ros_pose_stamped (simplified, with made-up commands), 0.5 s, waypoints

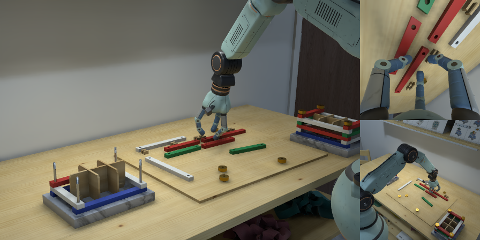R 633 -96 40, 25 -2 -97, 97 -6 25, 39, tips 0 -28 146, 23 13 147, -23 14 146. Base. Camera -398 964 514, 72 -64 -28, -66 -75 1
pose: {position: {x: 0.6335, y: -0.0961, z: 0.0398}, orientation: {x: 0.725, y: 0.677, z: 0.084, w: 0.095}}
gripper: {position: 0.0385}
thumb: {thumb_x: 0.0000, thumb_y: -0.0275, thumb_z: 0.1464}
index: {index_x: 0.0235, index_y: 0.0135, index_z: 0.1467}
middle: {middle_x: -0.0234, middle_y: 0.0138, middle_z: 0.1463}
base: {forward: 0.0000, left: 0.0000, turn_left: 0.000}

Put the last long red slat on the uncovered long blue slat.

pose: {position: {x: 0.6374, y: -0.1110, z: 0.0451}, orientation: {x: 0.728, y: 0.681, z: 0.053, w: 0.057}}
gripper: {position: 0.0266}
thumb: {thumb_x: 0.0000, thumb_y: -0.0220, thumb_z: 0.1449}
index: {index_x: 0.0157, index_y: 0.0094, index_z: 0.1441}
middle: {middle_x: -0.0154, middle_y: 0.0087, middle_z: 0.1446}
